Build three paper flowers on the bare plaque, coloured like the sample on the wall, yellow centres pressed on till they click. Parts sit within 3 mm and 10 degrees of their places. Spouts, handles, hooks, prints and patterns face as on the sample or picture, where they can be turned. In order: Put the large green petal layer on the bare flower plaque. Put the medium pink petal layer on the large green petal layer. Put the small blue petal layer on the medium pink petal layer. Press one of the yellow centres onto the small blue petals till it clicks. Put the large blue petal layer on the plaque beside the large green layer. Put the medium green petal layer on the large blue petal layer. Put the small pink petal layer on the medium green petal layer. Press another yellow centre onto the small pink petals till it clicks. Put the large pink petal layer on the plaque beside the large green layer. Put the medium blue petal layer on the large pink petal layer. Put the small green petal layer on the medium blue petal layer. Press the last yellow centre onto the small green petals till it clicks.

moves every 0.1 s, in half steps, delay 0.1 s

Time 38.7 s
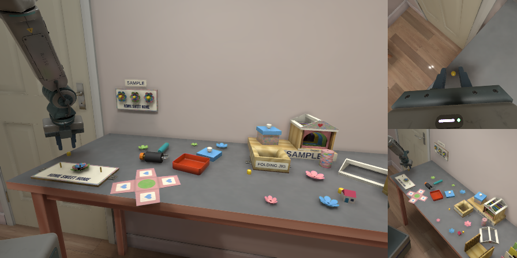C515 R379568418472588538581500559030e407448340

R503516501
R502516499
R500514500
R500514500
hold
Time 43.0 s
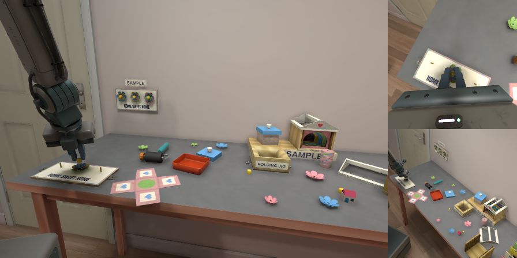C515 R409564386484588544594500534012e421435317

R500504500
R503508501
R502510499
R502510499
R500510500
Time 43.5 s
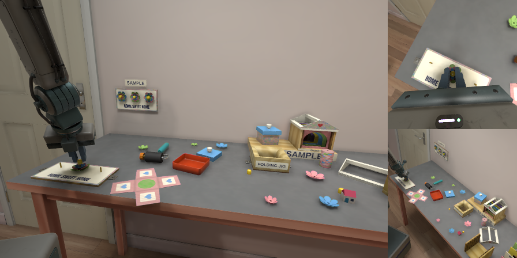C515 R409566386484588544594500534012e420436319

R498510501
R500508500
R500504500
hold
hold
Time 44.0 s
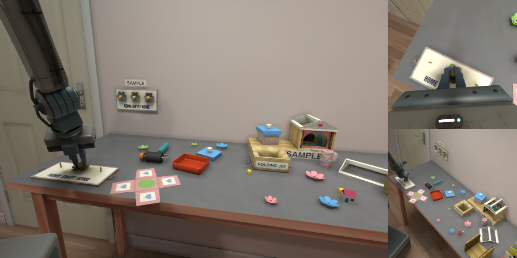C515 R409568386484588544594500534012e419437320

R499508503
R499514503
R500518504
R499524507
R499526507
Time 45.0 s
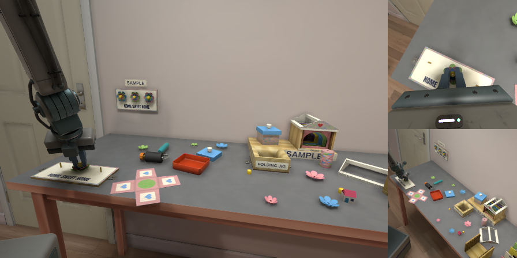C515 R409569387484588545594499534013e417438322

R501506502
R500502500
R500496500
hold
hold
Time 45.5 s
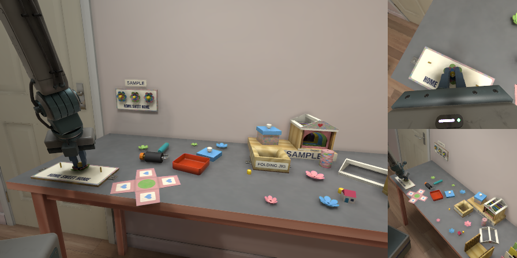C515 R409569387484588544594500534012e418437322

hold
R500494500500500500511
hold
R500492500
R499494498
R499486498
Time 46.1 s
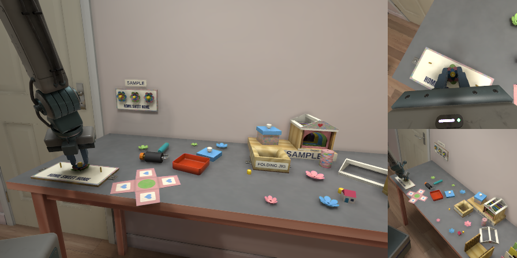C515 R409567387484588544594500534023e419437320

R499480498
R502476499
R505474502500502500500
R505472502
R513470505500504500500e504490472
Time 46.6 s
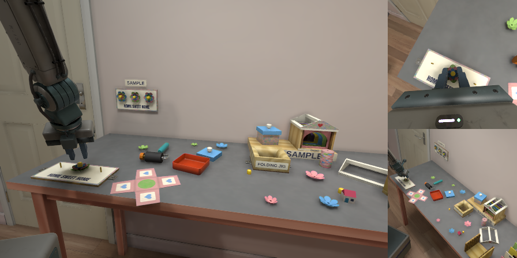C515 R410562387485588545594500533023e424434314

R536462518498512501500e478490473
R563456530498522501500e471492477
R589462541500530500500e482496493
R603474548503534501500
R604488552503534501500
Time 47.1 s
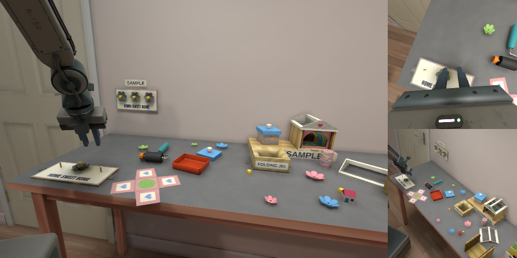C515 R424552394492588547598500517023e420433311

R604492552502532499540
R606496551502530499540
R607500553502530499540
R607500553502530499500
R602500552502528499500
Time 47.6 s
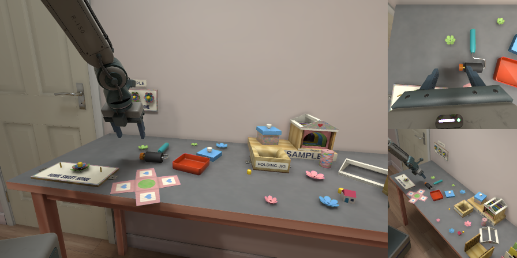C515 R451551407505587549599500489069e423438323

R604500552502526499500
R606500551502524499500
R604500552502524499500
R604498552502522499500
R604500552502522499500
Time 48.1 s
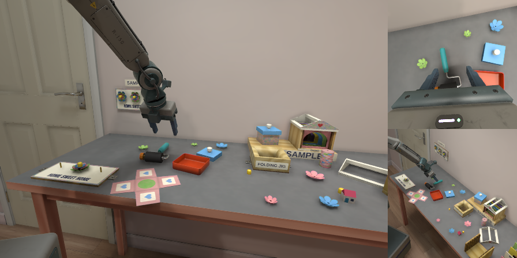C515 R478551420516587547595500468069e427448338

R606500551500522500500
R603500550500520500500
R604500552499520498500
R603504550501518497500
R603512550503518497500
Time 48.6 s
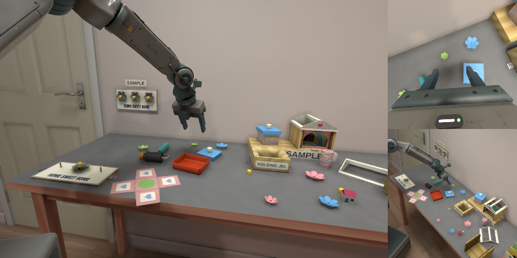C515 R505551434524587543587500451069e435464354

R603520550506518498500
R596530547504516498500
R579542538504512498500
R557550528503510497500
R534548518
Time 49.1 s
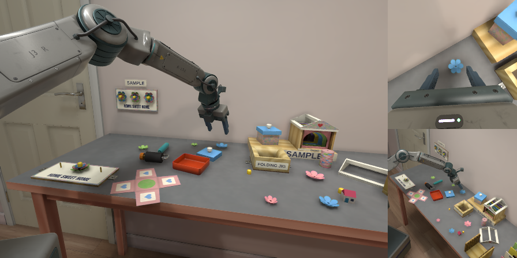C515 R528559445531586541580500440069e448486363

R517542510
R508530503502502499500
R502520499
R498510501
R498506501
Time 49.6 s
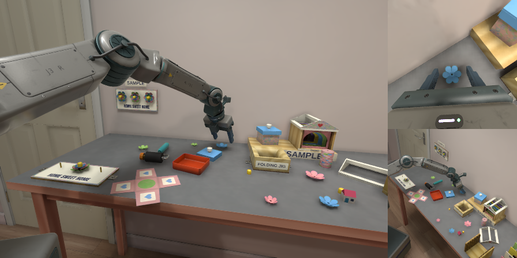C515 R531568447533585541578500438069e450492365

hold
hold
hold
R496506500500498500500
R493512499
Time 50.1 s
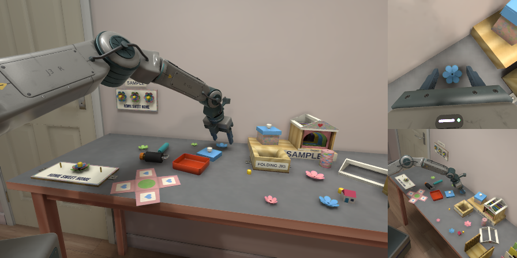C515 R531569447533585542579500438069e450492365

R493516499
R497516499
R500516500
R500514500
R500508500
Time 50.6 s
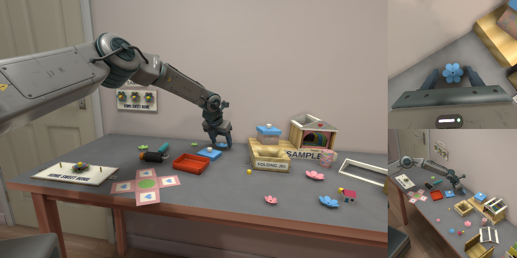C515 R530573447532585542579500439069e450493365

R500504500
hold
hold
hold
R500500500500500500486
hold
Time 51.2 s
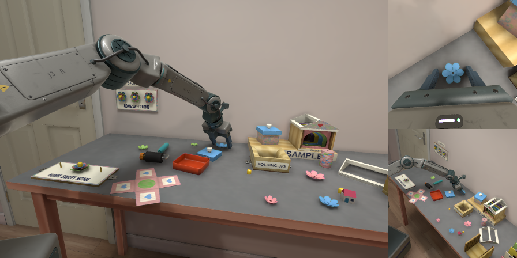C515 R530573447532585542579500439068e450494365

hold
hold
R500498500500500500496
hold
R499498498
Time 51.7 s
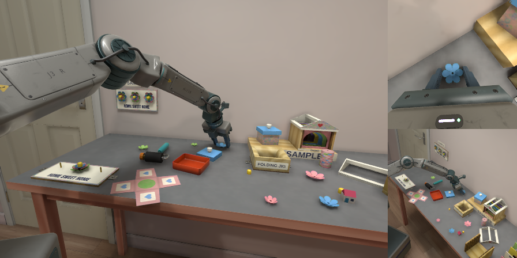C515 R530573447533585542579500439051e450494365

R499494498
R500486500
R500476500
R497464499500498500500
R490454496
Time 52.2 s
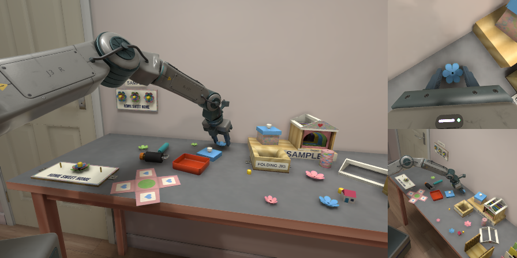C515 R530569447532585542579500439051e450491365

R476444490500494500500
R458436483500490500500
R436440473498486501500
R416452466499480503500e458406457
R403466460499476503500e461408449
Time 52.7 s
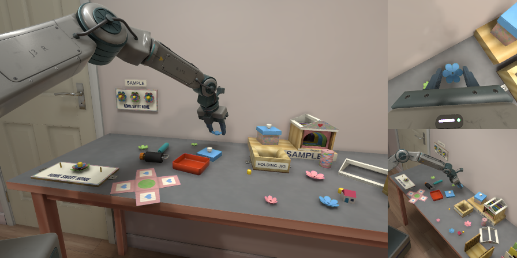C515 R520555442529585544584500446051e441473358

R397478457496474502500e462416446
R394490455496474502500
R394496455498474501500
R396498455502472499500
R393500456502472499500
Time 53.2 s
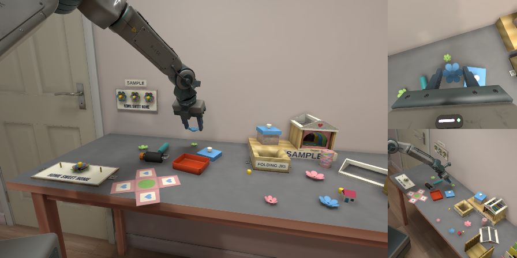C515 R493551431518586548594500466051e433453343

R394500455503472501500
R395502457501470502500
R395500457500468500500
R394500455500468500500
R392500454500466500500
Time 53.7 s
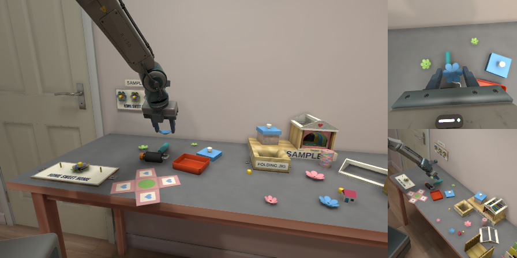C515 R466551420505585553600500492051e431442329

R394500455500466500500
R393500456500466500500
R393500456499464503500
R392500454499462503500
R394502455498462501500
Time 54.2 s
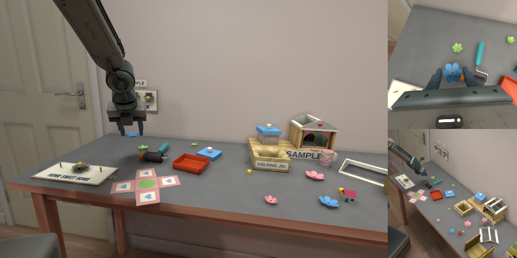C515 R438551408488585552597500523051e428437318

R396502455500462500500e489488474
R397502457498462501500e491490480
R402504459498462501500
R401508461500460500500
R408514463500462500500
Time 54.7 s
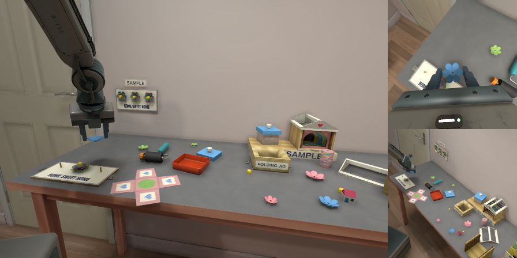C515 R412552397472585544584500554051e425434313

R415520464500466500500
R429526469501470502500
R445532478501476502500
R463534485501484502500
R477532492500490500500
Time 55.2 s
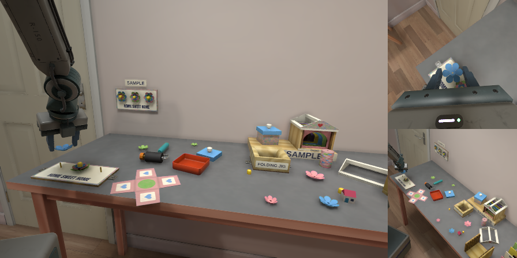C515 R394558390461585536567500574051e426436319

R490526496
R497520499
R499512498
R500508500
hold
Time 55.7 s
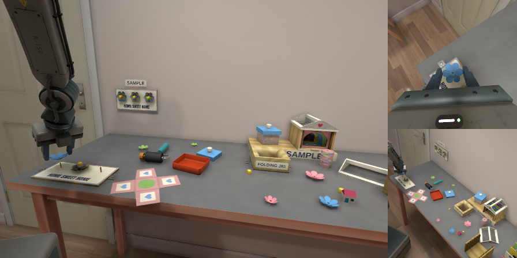C515 R391563389460585534565500576051e429439323

R502502499
R500502500
hold
hold
hold
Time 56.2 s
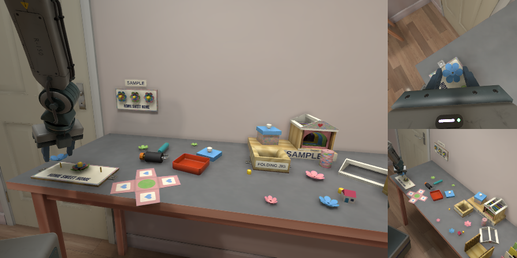C515 R391564389460585535565500576051e429439323

R500502500
R503506501
R503508501
R500510500
R497510499
R500512500
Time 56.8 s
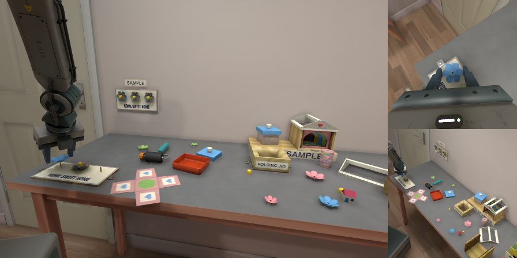C515 R391566389460585534565500576051e431440325

R500512500
R500514500e518512512
R500512500
R502512499
R500508500
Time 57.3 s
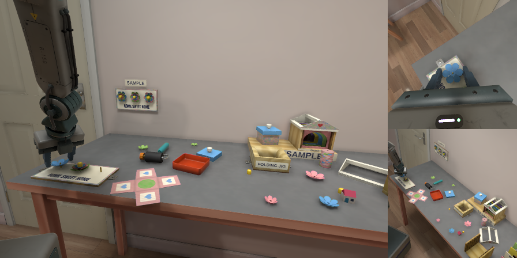C515 R391569389460585534565500576051e434443328

R500506500
hold
hold
hold
R500498500500500500512
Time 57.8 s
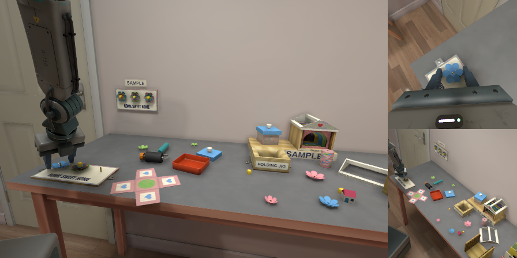C515 R391570389460585534565500576051e434443329

hold
hold
hold
R500498500
R500494500
